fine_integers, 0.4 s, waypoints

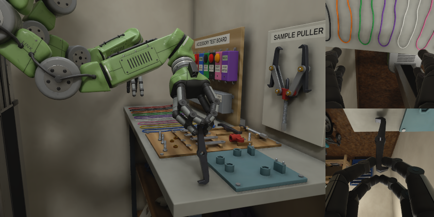R 387 -370 129, -5 -73 -68, 100 -7 -1, 6, tips 18 -12 147, 18 10 147, -18 5 146, -18 -7 146. L 393 355 119, 0 0 -100, 0 -100 0, 126, tips 18 74 147, 18 -74 147, -18 -74 147, -18 74 147. Base. Camera 153 -828 259, 30 94 -18, 95 -31 -1
38731,-37036,12946,18030,16874,-7906,593,1848,-1186,14653,1842,1006,14685,-1842,457,14592,-1842,-686,14560,39302,35512,11893,-31409,-1,23,12610,1842,7400,14657,1842,-7408,14653,-1842,-7409,14653,-1842,7407,14654,0,0,0

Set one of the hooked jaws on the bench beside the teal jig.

39190,-29927,6573,19523,18263,-6068,0,1843,-371,14325,1842,-213,14129,-1842,-466,14167,-1842,208,14153,39349,35534,11863,-31408,1,24,12610,1842,7400,14657,1842,-7408,14653,-1842,-7409,14653,-1842,7407,14654,6,1,2
